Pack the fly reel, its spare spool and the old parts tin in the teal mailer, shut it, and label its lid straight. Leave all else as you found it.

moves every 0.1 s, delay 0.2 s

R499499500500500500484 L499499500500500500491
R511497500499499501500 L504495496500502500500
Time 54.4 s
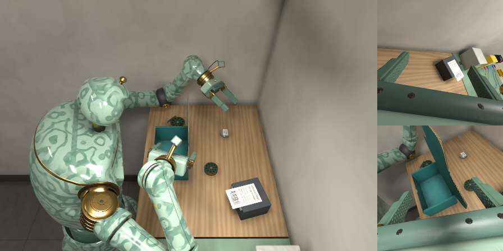C549 R489680381520555581596504474110e498702290 L542682435569540440456457421110e469720488

R529493499497498502497 L511489491501506500481
R544491498495498501500 L518480489505510500500
R551492497494499500497 L523470491511512499490
R554493497493500499500 L523462498517512499500
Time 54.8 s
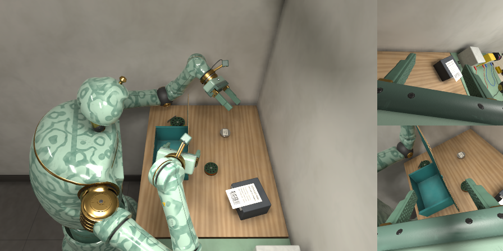C549 R502677381516560579597505476088e498700290 L547676432563543435448461424077e473713486

R555493496493501499500 L520458508523510500497
R554494496493501499500 L512456519525508500500
R552495497493501498496 L503456526525507500500
R547500499493501498500 L497463527521506501500
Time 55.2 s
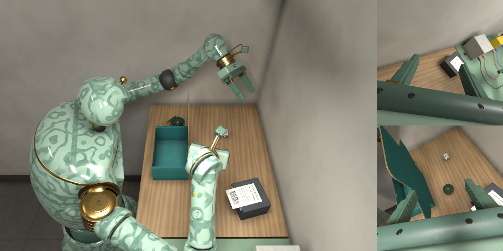C549 R522675380516566573597502476088e500692293 L555661434554561442438483424074e477680482

R539506502493501499500 L494473523516504501500
R530514505494500500500 L495484515509502500500
R521521509494500500500 L498493507504500500500
R510528512495500500500
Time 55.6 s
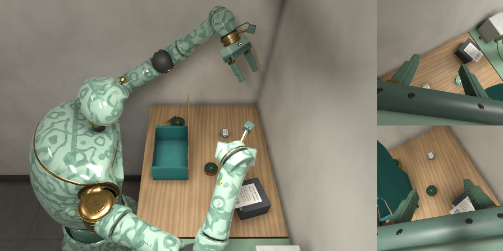C549 R541678382516574566597499477084e503687299 L553649444549574454432500426074e473658476

R500535515496500500500e504519508
R492542518496500501500
R487547521496500502500
R485547520497500502500 L499499500
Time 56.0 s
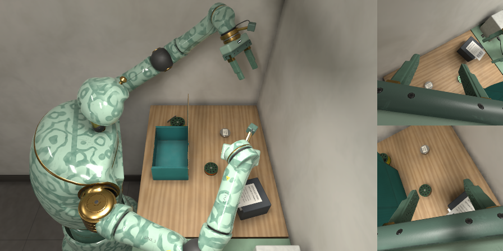C549 R540694389515578561597499477084e505693302 L553649444549574455433500426074e473657475

R485545519497499502500
R488536516
R491525511
R495513505499500500500
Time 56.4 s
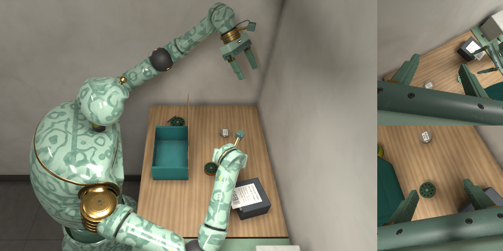C549 R536711396513580558597500477084e505703305 L553649444549574455433500426074e473657476

hold
R499500500
R499499500
hold
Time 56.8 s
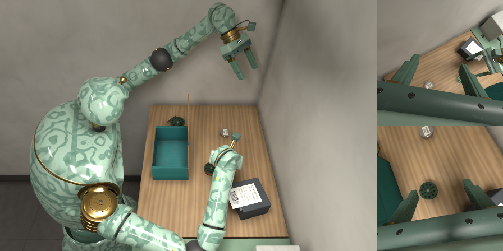C549 R534714397513581557597500477084e505705305 L553649444549574455433500426074e473657476

hold
hold
R499498500 L498499500
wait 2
L499499499
hold
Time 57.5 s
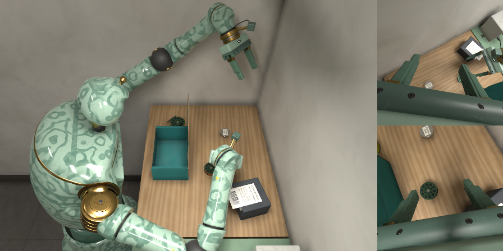C549 R534714397513581557597500477084e505704305 L553649444549574455433500426074e473657476

B499499500
B495494497
B489484493
B482474488
B476466485
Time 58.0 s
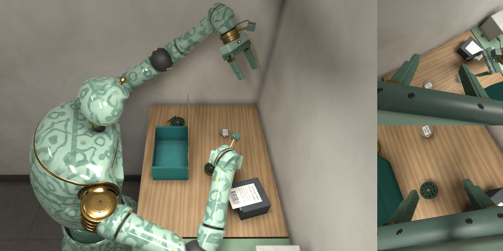C549 R533714393513581557597500477084e503704301 L552650440549574454432500427074e472657472

B472462483
B471461483
B473463483
B478469486
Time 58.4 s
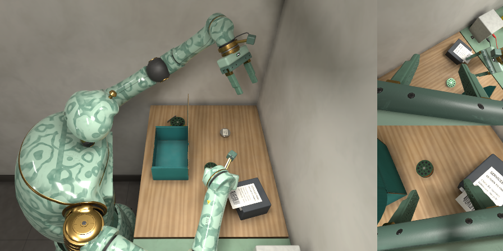C549 R527714371516581557596500473084e491704278 L548649417547574452429500430074e469657450

B484478490
B491488495
hold
hold
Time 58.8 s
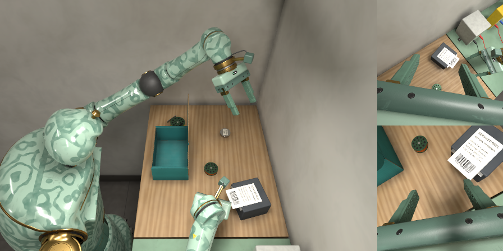C549 R520714352518581556595500469084e483704263 L543649397545574451427500432074e466657436

hold
hold
L498502502
L498517515
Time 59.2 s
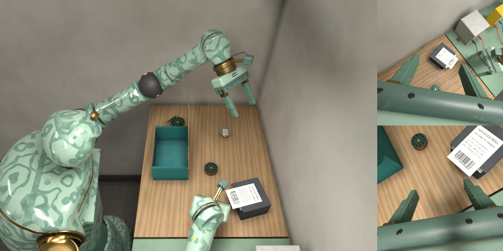C549 R520714352518581556595500469084e483704263 L543649397545574451427500432074e466657436

L497533528499501500500
L495541536498501500500
L494543536498501500500
L494542535499502500500
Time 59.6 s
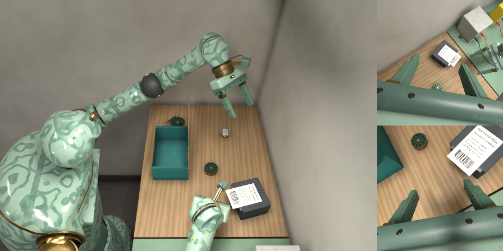C549 R520714352518581556595500469084e483704263 L542661407546574450426500433074e466669449

L495542536499502500500
L495542536e488535526
L495542536499501501500
L495542535
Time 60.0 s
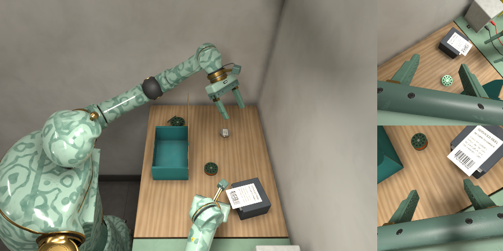C549 R520714352518581556595500469084e483704263 L540679422545572448425499434074e461686463

L495542536
L495542536501501501500
L496542537502501501500
L497542537
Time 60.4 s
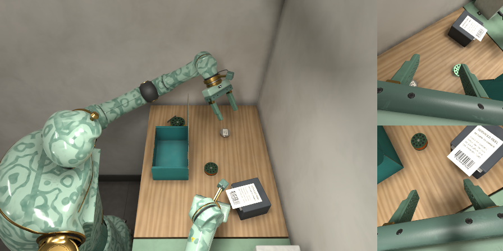C549 R520714352518581556595500469084e483704263 L538697438544573447424498435074e454697472

L497541537502500501500
L497540535503500501500
L497537532503500501500e492512504
L498528525503500501500e496509501
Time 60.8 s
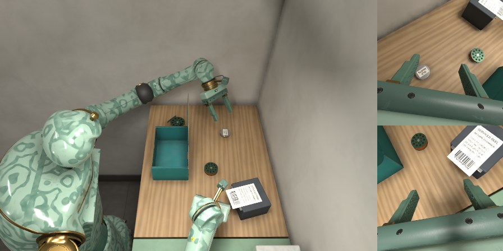C549 R520714352518581556595500469084e483704263 L537713451543574449424499435074e447703476

L499517516
L499508507
hold
hold
